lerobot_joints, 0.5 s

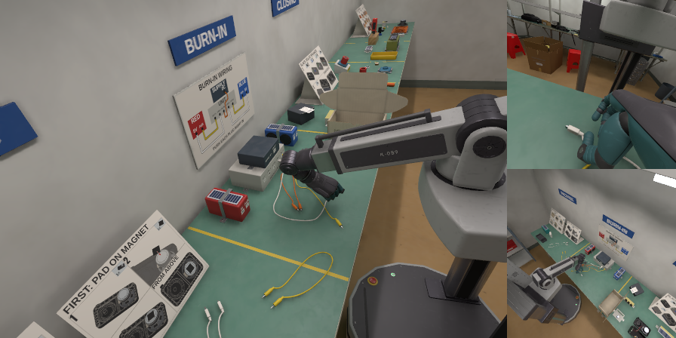R joints 10 70 45 -15 -110 -164, 399 -143 42, -12 -39 -91, -95 31 -1, 8, tips 18 29 104, 18 67 105, 6 36 87, -8 32 79, -18 32 70. Torso joints 702. Base. Camera 375 702 785, 29 -76 -58, -96 -25 -15
{"j1.pos": 10.2, "j2.pos": 69.6, "j3.pos": 44.7, "j4.pos": -14.7, "j5.pos": -110.0, "j6.pos": -163.6, "grip.pos": 8, "thumb_x.pos": 17.7, "thumb_y.pos": 28.8, "thumb_z.pos": 104.3, "index_x.pos": 18.1, "index_y.pos": 66.7, "index_z.pos": 105.0, "middle_x.pos": 5.8, "middle_y.pos": 36.4, "middle_z.pos": 87.2, "ring_x.pos": -8.4, "ring_y.pos": 31.6, "ring_z.pos": 78.6, "little_x.pos": -17.9, "little_y.pos": 31.9, "little_z.pos": 70.5, "t1.pos": 701.8, "forward.pos": 0.0, "left.pos": 0.0, "turn_left.pos": 0.0}

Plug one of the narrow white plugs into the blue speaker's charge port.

{"j1.pos": 13.8, "j2.pos": 68.0, "j3.pos": 51.1, "j4.pos": -16.7, "j5.pos": -102.4, "j6.pos": -164.8, "grip.pos": 8, "thumb_x.pos": 17.8, "thumb_y.pos": 28.6, "thumb_z.pos": 104.3, "index_x.pos": 18.1, "index_y.pos": 66.8, "index_z.pos": 105.0, "middle_x.pos": 5.7, "middle_y.pos": 36.4, "middle_z.pos": 87.3, "ring_x.pos": -8.3, "ring_y.pos": 30.9, "ring_z.pos": 78.4, "little_x.pos": -17.7, "little_y.pos": 32.2, "little_z.pos": 71.1, "t1.pos": 701.8, "forward.pos": -0.1, "left.pos": -0.1, "turn_left.pos": 0.0}
